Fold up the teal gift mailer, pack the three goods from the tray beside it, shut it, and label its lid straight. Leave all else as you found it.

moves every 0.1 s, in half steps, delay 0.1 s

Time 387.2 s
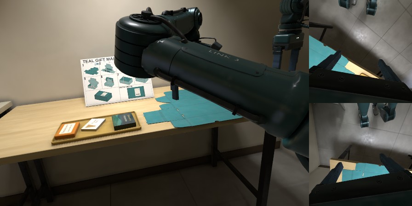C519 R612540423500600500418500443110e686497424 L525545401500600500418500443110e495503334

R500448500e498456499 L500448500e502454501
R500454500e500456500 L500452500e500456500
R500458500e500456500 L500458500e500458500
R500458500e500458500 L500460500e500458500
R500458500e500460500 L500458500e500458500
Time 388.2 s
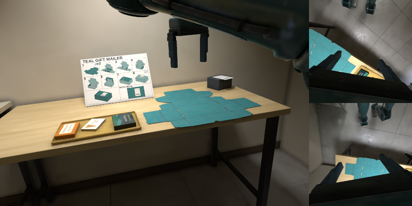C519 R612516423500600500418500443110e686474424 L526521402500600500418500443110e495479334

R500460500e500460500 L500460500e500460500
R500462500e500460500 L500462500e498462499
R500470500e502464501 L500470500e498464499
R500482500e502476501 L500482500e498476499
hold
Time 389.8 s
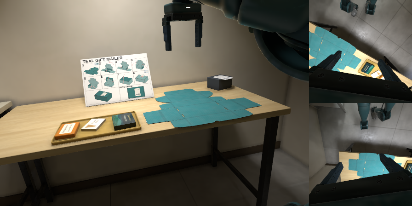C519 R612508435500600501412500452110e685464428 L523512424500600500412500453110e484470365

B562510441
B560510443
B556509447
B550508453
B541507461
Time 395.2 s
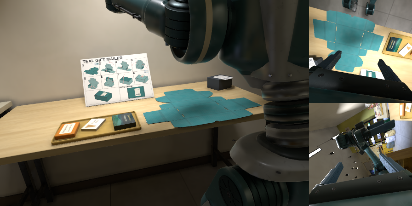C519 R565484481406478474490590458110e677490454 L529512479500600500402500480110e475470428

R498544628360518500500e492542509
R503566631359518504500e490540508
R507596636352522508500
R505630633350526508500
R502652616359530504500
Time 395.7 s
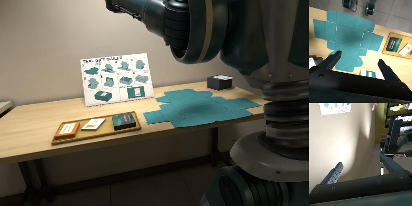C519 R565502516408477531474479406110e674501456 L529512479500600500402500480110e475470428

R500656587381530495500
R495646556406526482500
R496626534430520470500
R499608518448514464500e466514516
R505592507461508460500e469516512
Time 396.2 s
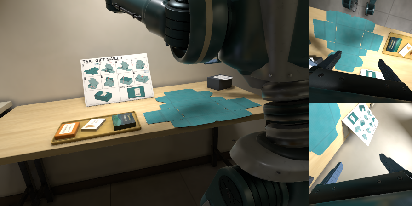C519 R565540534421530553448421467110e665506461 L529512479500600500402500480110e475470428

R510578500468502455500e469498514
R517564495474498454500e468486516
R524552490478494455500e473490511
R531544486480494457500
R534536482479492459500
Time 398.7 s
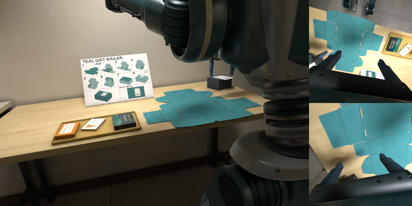C519 R591562520493600499402493481110e646498469 L529513479500600501402500480110e474471429

R498574500 L462602538500500498500
R498564500500498500460 L463598536501500496483
R500538500500498500460 L463598534
R500512500500500500460 L465598534500502498489e497546506
L465598536503502496500e499546506
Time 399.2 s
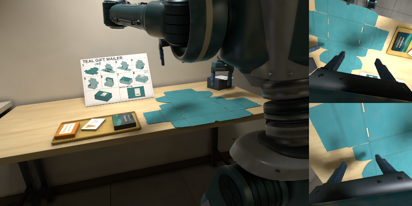C519 R590576520493600498402493480077e644505468 L519540489503600500402503480086e471486430

L465596536503500496489e501550506
L463598536e508550510
Re500504500 L465598536500500498478e514550511
L465598536503500496500e516554511
L467590534503500496500e520550510
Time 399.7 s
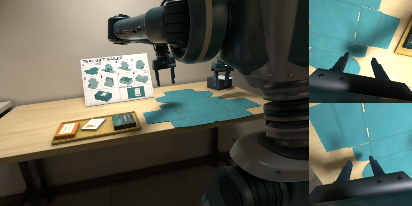C519 R590576520493600498402493481050e645505468 L509566499506600501402506480057e474500433

L478558520
hold
L500500502
L500498500
R500506500 L500504500
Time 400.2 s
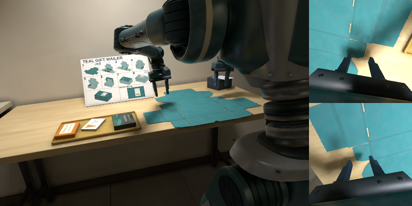C519 R590576520493600498402493481050e645505468 L506577503507600502402507481050e476504434

R502528502 L500524502
R503552505 L502550502
R503564507e482526499 L502562502
R503564507 L500560502
R503552505502498500500 L500546502
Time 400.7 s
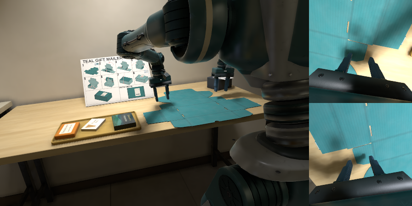C519 R591588521493600498402493480050e641511468 L506587504507600501402507481050e479511435

R502540502 L500534500
R500528502 L502524500
R500520500 L500520500
R500516500
hold
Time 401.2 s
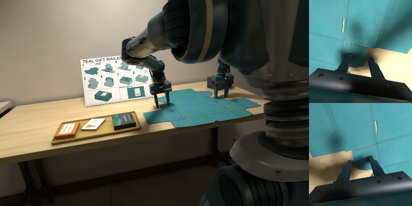C519 R591595521493600499402493480050e639515467 L506593504507600502402507480050e481514435

hold
R500508500 L500506500
R500504500 L500502500
R494500499 L506500503
R488498498 L511498504
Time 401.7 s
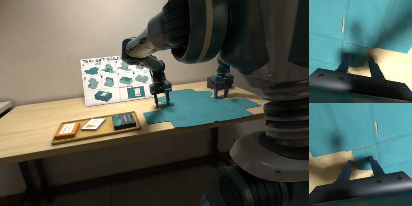C519 R591595521494600499402494480050e639515467 L506593504506600501402507480050e481514435

R483498495 L518498503
R483498495 L516498503
L510500502
L510500502
L510500502500500498500
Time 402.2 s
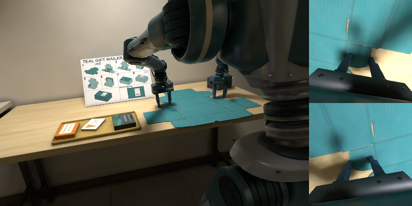C519 R589594521494600499402494480051e638515468 L508593504506600501402506480051e483514436

hold
R488496498 L510496502
R483480495 L516480503e499482504
R475462493 L526462505
R467452492 L535452507
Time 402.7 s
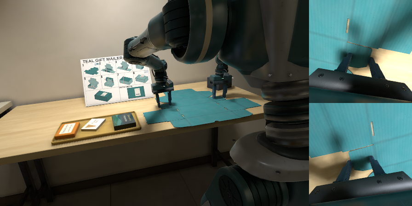C519 R589592521495600499402495480053e638513468 L508591505505600501402505480052e482511437

R459454490 L542454506
R453460489e485478505 L549460507
R450466486497498506496e481480504 L553468508501502494496
R446476486e475490503 L555480511
R446490486497500506494e473500501 L555490511500502492494
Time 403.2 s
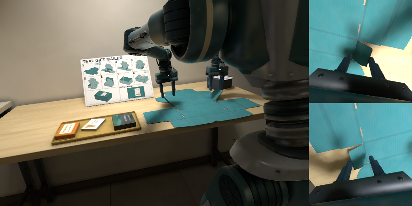C519 R581579519495600499402495480050e634507469 L516578506504600502402504480050e485505439

R444500485495500513500e480506500 L559502511501500486500
R444514485494500521492 L559514511504500478492
R450528486492500533500 L553530510507500465500
R458542488488500542494 L545544509508500457494
R477554494489500539500 L524556505508500461500
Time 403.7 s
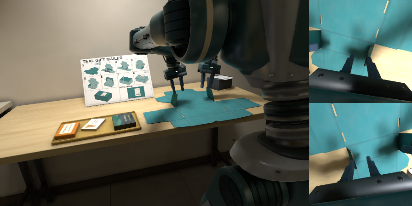C519 R566578516476597496405476480030e633512469 L531577509523597505405524481031e487511439

R484548499494500533500 L518548503506500467500
R490538498498500520500 L508540500506500481500
R496538499 L504538501
R498526500 L502524502500500500500
R502504500 L498504500
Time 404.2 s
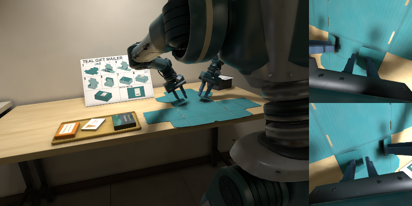C519 R563590515458590492412457481030e633521466 L534589510542590509411543482030e487520436

R508472502501500494500 L492472498499500506500
R512444502503500486500e511454514 L488444498498500512500e484454507
R514424503504500478500 L486424497496500522500
R519424497505500472503 L483424491493500527503
R534446474505500472500 L481446462493500527500
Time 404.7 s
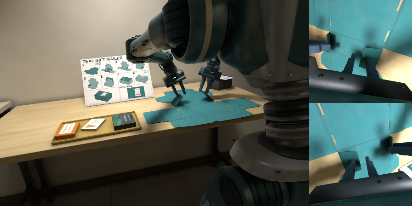C519 R566578516469595494407469481030e635510469 L531577509530595507407531481031e484508438

R551474447505500476508 L477474428495500524505
R565494425504500480500e575470492 L474494403496500520500e432468463
R571506414503500482506e578476486 L472506391495500515507e433474457
R575516408503500484500e579486481 L473514385495500513500e438482453
R570520410500498488505e574494477 L477518388496500509504e446490453
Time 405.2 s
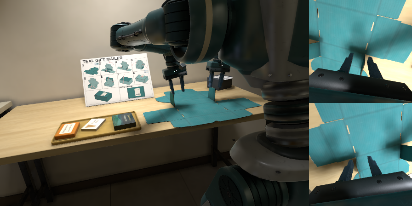C519 R581574498488599499403488480045e654502466 L524573487511599503403511480046e468500429

R566524411e570500473 L480524390497500506500
R564528412499500496500e567504470 L482526393
R559532414e563508467 L483528397
R557536417 L484534401
R542542439 L488542424
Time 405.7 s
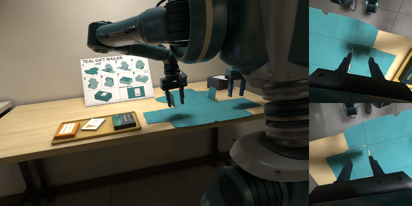C519 R598581474493600499402493480050e672504458 L518579458507600503402507480050e455501415

R528552461 L493552450
R514554480 L497554475
R503548493 L499546494
R500538500 L500536500
R500526502 L500526500
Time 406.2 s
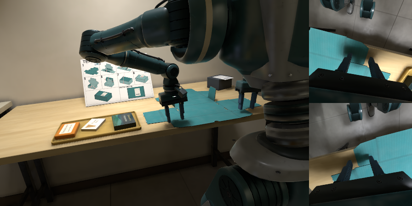C519 R603593466493600498402493480050e674510455 L517592449507600502402507480050e454508412

R500512500 L500514500
hold
L500506500498502500500
hold
hold
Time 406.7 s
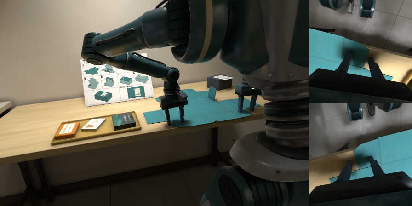C519 R603595466494600499402494480050e673510456 L517594449506600502402506480050e455508413

R494504499 L506502501
R491500496 L510500502
R483498495 L518500503
R479498494 L522500504
R486500497
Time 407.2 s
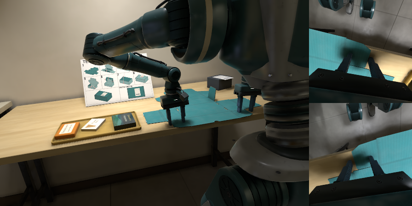C519 R600595466494600499402493480050e671511457 L519594449506600501402506480050e456509415

hold
L508498502
hold
R492496498 L510496502
R484480497e493488507 L515480505
R474462495e490480510 L523462506e506480511
R467454492 L533454506e507476516
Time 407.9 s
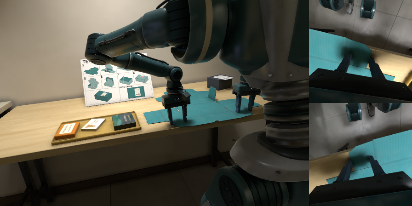C519 R600592466495600499402495480053e670508458 L520591450505600501402505480053e457507416

R459454490499498506507 L539454508501500494507
R453460489 L545460509
R449466488 L551466510
R447476488 L553476510
R446486486498500510490 L555486511502502490490
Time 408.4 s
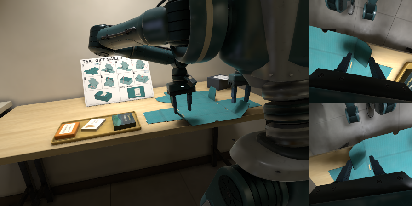C519 R592580464496600499402496480052e664504462 L527579451504600501402504479052e461502422

R444500485497500516500 L557500511503502484500
R444512485494498521487 L557512513504502478488
R447528488490498533500e510530492 L553530512506500467500
R457540490488500542494e530538479 L545542511508500457494
R474554495490502541500 L524554505506500458500
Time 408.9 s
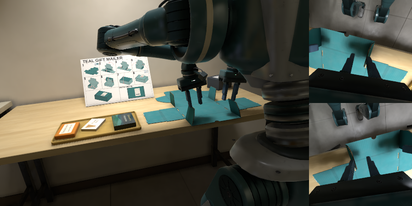C519 R577579461477597496405477480030e663509462 L542578454522597505405523480030e462508422

R482544499493500535500 L517544505507500465500e479538463
R492538498496500520500 L508538502506500481500e492524480
R496538499 L504538499
R498526500 L502526500
R500506500 L498508500
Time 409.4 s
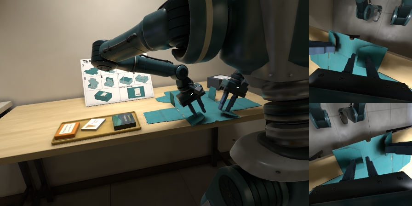C519 R574590460459591491411458482030e667517458 L545590455541591508411542482030e460515417

R506474501501500494500 L494476499499500506500
R512448502502500488500 L488448500498500512500
R514430503504500480500 L486430499496500520500
R511428506505500474503 L485428495497500526500e511444527
R499444524505500474500 L473442481502498533503
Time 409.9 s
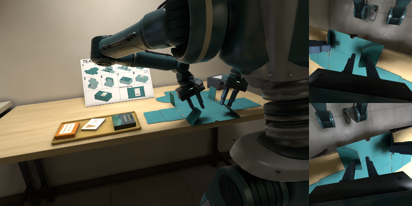C519 R576579461469595494407468481030e665508461 L543578454531595507407532481031e460506420

R485468548505500474515 L458460465509498538510
R471494568504500478500e427476531 L449486456519496540500
R462508582503498482526 L449508456527496538511
R461514588505498483500 L465528471537498530500
R461516584505500485533 L483540493543498520500
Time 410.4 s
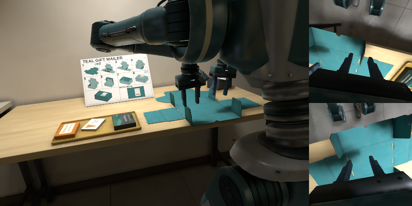C519 R571574478489599497403488480060e646504468 L531573445498597524402503480050e461501422

R465524575505500487500 L493546503548498513497e527556517
R470534561502500488532 L498544508551500512492e529562518
R480548541503500493500 L502532513549502509500e534564513
R492560521 L503522517543500508489e533556510
R498562508 L506514513528500505500e525536509
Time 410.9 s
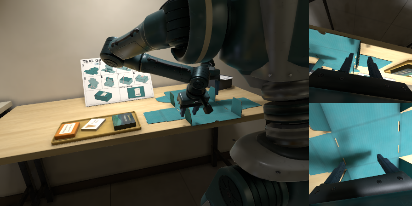C519 R564583494500600500402500480104e630509469 L530584446487576563402500480038e469517426

R502556500 L508506510510500502485
R505546497 L505502505
R507536495
R507530497
R509534496 L500502500500500500482
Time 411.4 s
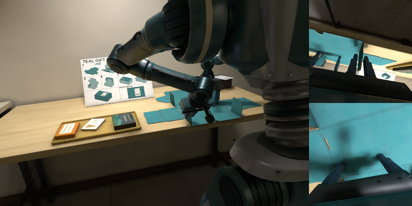C519 R564595494500600501402500479105e629514468 L531585448486571569402500480019e471519427

R509536496
hold
hold
hold
hold
L494494511478500498500
